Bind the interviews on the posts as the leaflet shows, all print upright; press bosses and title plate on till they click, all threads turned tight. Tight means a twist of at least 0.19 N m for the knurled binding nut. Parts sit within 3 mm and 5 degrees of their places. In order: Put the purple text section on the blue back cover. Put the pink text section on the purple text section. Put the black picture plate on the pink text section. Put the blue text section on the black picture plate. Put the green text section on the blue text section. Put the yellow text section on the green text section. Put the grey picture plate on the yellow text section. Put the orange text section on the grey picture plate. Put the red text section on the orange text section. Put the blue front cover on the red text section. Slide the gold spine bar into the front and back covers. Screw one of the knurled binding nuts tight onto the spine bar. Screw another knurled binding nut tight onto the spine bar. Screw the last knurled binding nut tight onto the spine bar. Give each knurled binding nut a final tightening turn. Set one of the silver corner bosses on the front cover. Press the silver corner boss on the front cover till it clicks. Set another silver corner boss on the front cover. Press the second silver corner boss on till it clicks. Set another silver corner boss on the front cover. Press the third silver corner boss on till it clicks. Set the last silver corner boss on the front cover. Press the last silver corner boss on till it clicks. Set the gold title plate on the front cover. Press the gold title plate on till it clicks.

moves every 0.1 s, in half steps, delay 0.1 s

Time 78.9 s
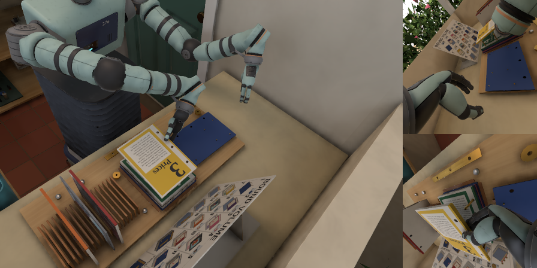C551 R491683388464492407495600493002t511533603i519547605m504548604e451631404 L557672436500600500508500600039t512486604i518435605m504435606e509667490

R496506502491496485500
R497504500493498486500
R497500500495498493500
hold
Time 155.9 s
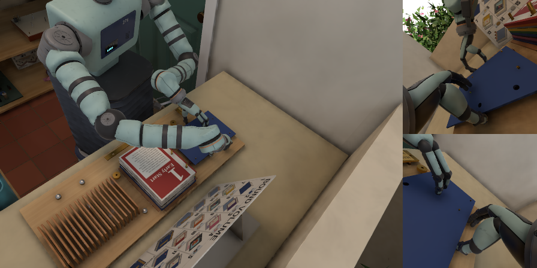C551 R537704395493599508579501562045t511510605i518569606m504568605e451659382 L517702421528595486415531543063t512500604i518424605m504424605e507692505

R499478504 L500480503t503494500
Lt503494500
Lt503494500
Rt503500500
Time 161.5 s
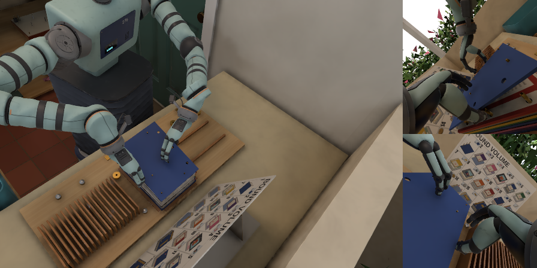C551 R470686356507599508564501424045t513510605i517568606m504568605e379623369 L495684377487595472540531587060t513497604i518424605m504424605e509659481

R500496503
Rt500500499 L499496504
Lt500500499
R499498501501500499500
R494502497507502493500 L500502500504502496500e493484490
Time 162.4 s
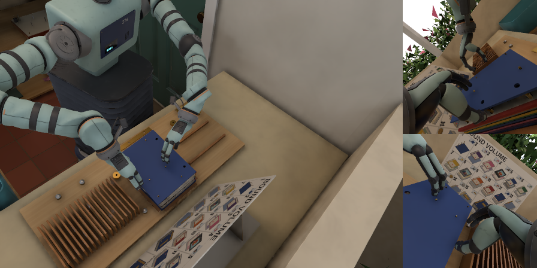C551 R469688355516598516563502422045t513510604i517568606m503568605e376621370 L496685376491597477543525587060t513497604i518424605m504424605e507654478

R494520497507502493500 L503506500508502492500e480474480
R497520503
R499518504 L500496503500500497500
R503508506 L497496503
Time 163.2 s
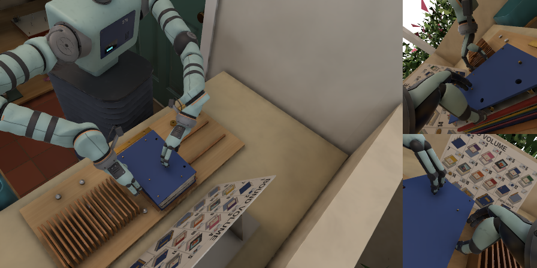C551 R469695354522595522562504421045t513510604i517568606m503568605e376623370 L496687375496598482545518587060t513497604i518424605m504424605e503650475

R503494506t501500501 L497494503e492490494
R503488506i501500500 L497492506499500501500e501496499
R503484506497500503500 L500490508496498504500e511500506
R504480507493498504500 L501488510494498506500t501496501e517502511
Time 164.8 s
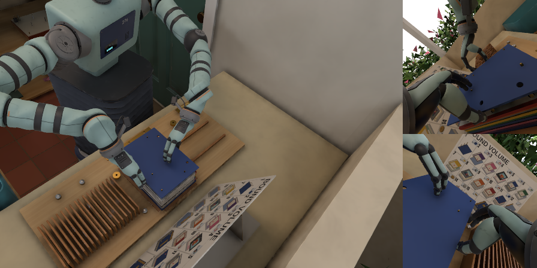C551 R471687356512599512564501423045t512510604i518568606m503568605e378623369 L497685377488595472540531586061t512498604i518424605m504424605e512651481

R499496504501498501500 L494498503501500504500t503493500
R499498504504498504500 L494498503503500503500
Rt505501500 L496498501
R501500504 L496502501
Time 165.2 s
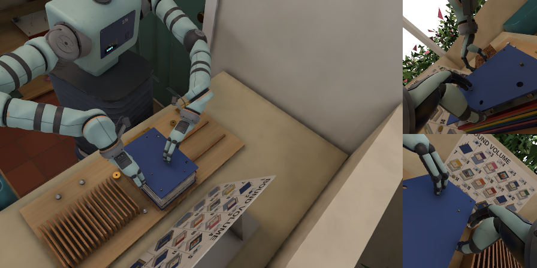C551 R471688356510599514565504424045t512510604i517568606m503568605e379623369 L497685377486595473539530587060t512497604i518424605m504424605e511651481

R501506504 L494506503
R500510506 L496512504t503493501
R500512506 L497514503
R501514504 L496514501
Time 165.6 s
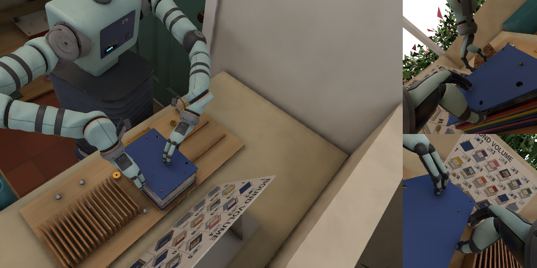C551 R471690356510599514565504424045t512511604i517568606m503568605e379624368 L497687377486595473539530587061t512497604i518424605m504424605e511652481

R501514504 L496512501
R500512503 L499510504t504492501
R492506497t505500500i501500499 L504504513
R487492493 L510490518
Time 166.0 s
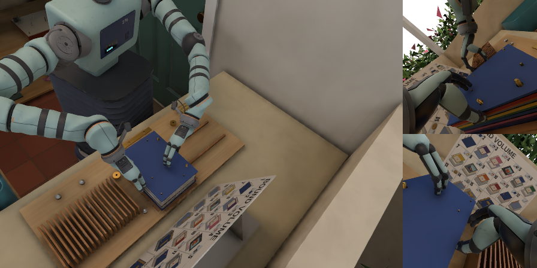C551 R471693355510599514565504424045t513511604i517568606m503568605e380626368 L497691377486595473539530587061t512497605i518424605m504424605e510654481

R487466490 L514462520500498500500t502495500
R489446492t499500500 L518440524501496501500t500500499
R490442496t496500500i499500501 L534442542506490500500t498505499
R493450499 L550458564510482499500t497506499e561458555
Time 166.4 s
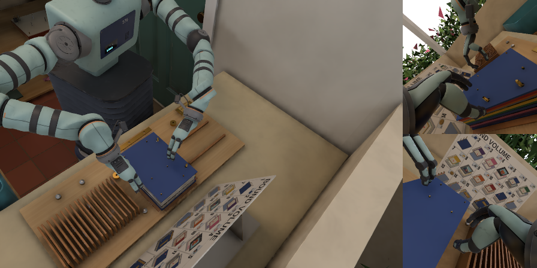C551 R468688353510598514565504424045t517511604i518568605m503568605e377622370 L500684380486595473538530588054t516490605i518424605m504424605e516652485

R497472500 L559472576510476499500
R499490501 L565482582513472499500
L567484581514470500500
L567484581514472500500t500501500
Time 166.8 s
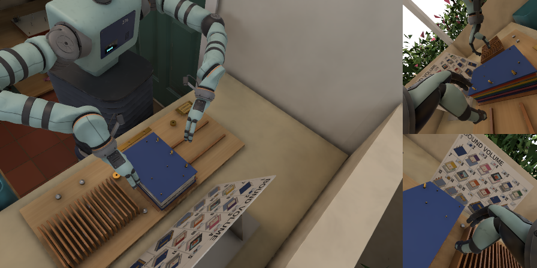C551 R468681352510599514565504424045t513511604i517568606m503568605e375619371 L513678396492597478522523595059t513496604i518424605m504424605e529642500

L565484582514472497500
L565486582514470497500
L568486582516472499500
L568486582516472499500e513464561
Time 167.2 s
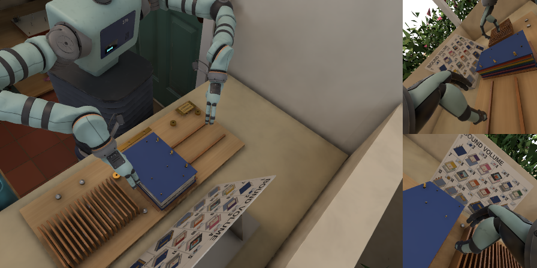C551 R467682352510598514565504424045t513511604i517568606m503568605e375619371 L528675413497599486500514599060t513497604i518424605m504424605e537635516

L567486581514470500500e509464557
L501496504500500500500
hold
hold
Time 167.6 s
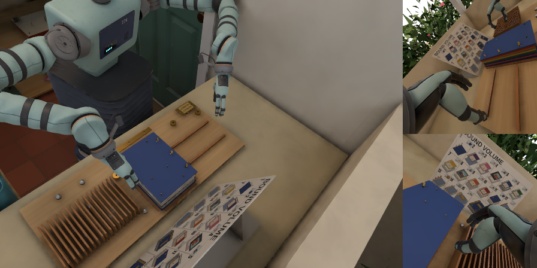C551 R467682352510598514565504424045t513511604i517568606m503568605e375619371 L534674421498600491491509599060t513497604i518424605m504424605e538631522

hold
L500498503
hold
B495495494
B484485482
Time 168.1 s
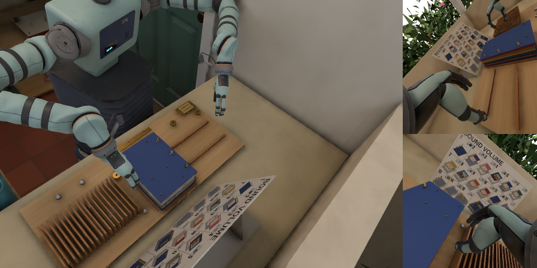C551 R467682352510599514564504424045t513511604i517568606m503568605e375619371 L533674421498600491492509599060t513497604i518424605m504424605e538632522

B475477472
B473475469
B477478474
B487487486
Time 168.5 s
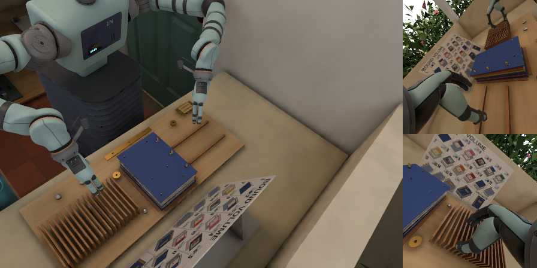C551 R439681346512598513558504419045t513511604i517568606m503568605e353618372 L511673409498600491500509600060t513497604i518424605m504424605e527631511

L519506505
hold
hold
hold
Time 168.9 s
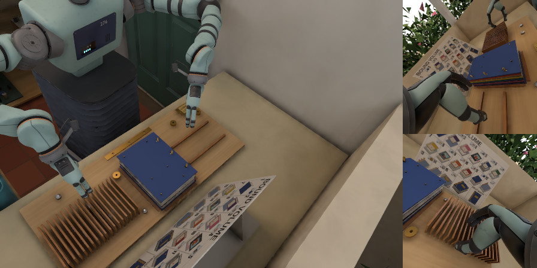C551 R438682345511599513557505418045t513511604i517568606m503568605e347620372 L511675407496600491501509600060t513497604i518424605m504424605e523632507

hold
hold
hold
hold
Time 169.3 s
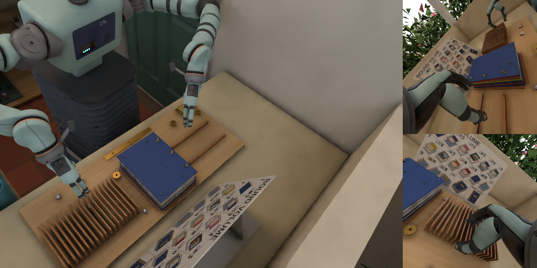C551 R435681345512598513557504418045t513511604i517568606m503568605e346619373 L508674406498600491501509600060t513497604i518424605m504424605e523631506

hold
hold
L497492503
L504484498498500496500e500510497
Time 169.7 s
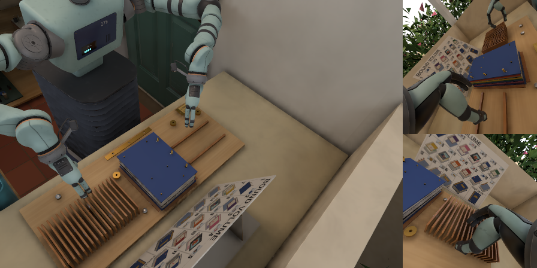C551 R436682345511599513557504418045t513511604i517568606m503568605e346619372 L509674407497600491501509600060t513497604i518424605m504424605e523632506

L517472496495502493500e499522494
L531460494494502492500e499530494
L547448497493500489500e498538493
L563444508495496488500e498548493
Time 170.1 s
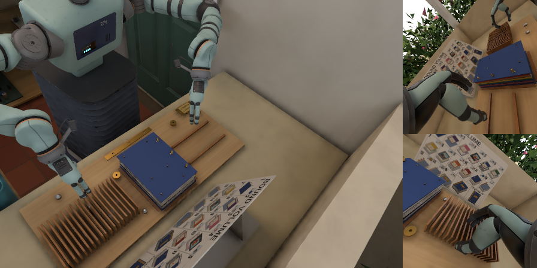C551 R436682345511599513557504418045t513511604i517568606m503568605e346619372 L514667405502599488503512599060t513497604i518424605m504424605e523635506

L585446523496492489500e497554497
L604458541499488492500e494560501
L617476562502486494500e493562502
L620500583506484499500e492562506
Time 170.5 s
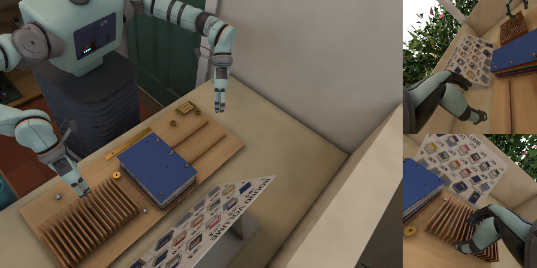C551 R436682345511598513557504418045t513511604i517568606m503568605e346619372 L534657411509599486497514599060t513497604i518424605m504424605e522646506

L615522597509484505500e491560508
L601540601512484507500e490554510
L582552598514488509500e490546510
L561552586512490510500e489536507
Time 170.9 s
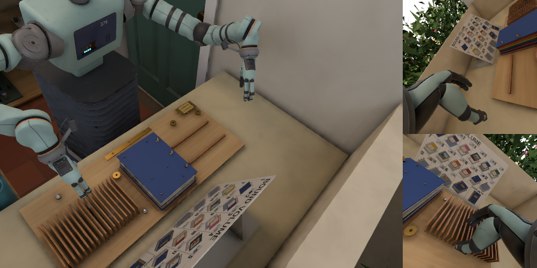C551 R436682345511598513557504418045t513511604i517568606m503568605e346619372 L558664432505600494486507599060t513497604i518424605m504424605e521659509

L539542566509494508500e492526504
L520524539507496504500e496514499
L506508518504498501500
hold
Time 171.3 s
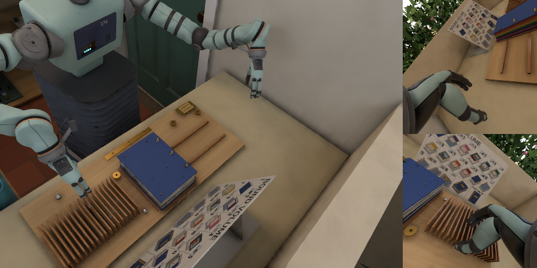C551 R436682345511599513557504418045t513511604i517568606m503568605e346619372 L566672444500600500482500598060t513497604i518424605m504424605e519666510

L499496502
hold
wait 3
L496498502
hold
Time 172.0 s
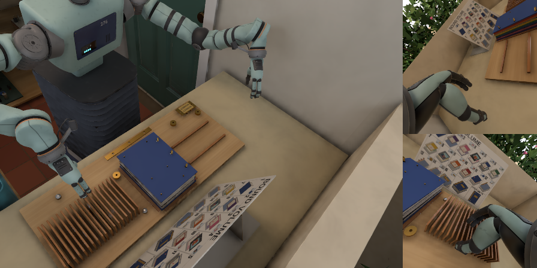C551 R436682345511599513557504418045t513511604i517568606m503568605e346619372 L566672444500600500482500598060t513497604i518424605m504424605e519666510

hold
L499496502
hold
Ri500501500
Rt499495501i499506501m500492496
Rt500488501i498513500m500478485
Rt500482500i496518499m501471470
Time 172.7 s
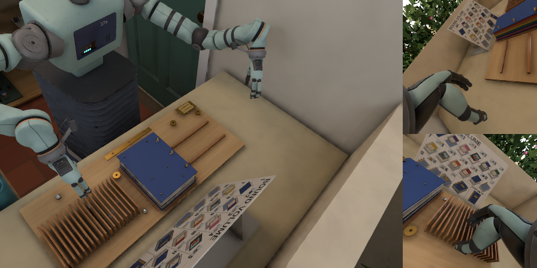C551 R436682345511599513557504418046t513510605i517570606m504566604e346619372 L565672444500600500482500598060t513497604i518424605m504424605e519666510

Rt500484498i496515497m502477466
Rm502489473
hold
Rt500498499m500500493
